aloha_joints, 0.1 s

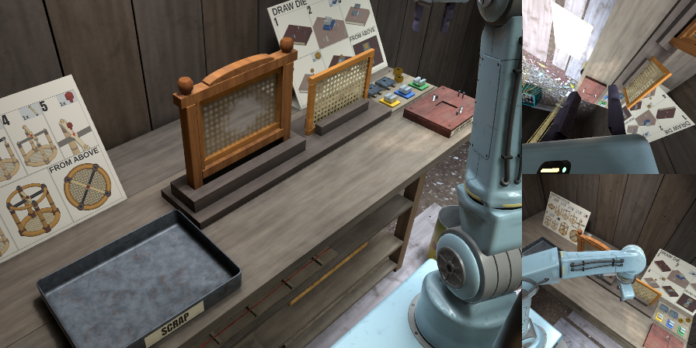R joints 24 10 -16 87 -29 101 -25, 402 -262 386, 0 0 -100, 72 70 0, 43. Torso joints 470. Base. Camera -98 618 779, 58 -52 -63, -67 -74 0
[0.425, 0.169, -0.272, 1.514, -0.502, 1.762, -0.442, 0.60, 0.470, 0.000, 0.000, 0.000]

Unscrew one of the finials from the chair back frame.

[0.354, 0.205, -0.297, 1.487, -0.486, 1.762, -0.016, 0.60, 0.470, 0.000, 0.000, 0.000]
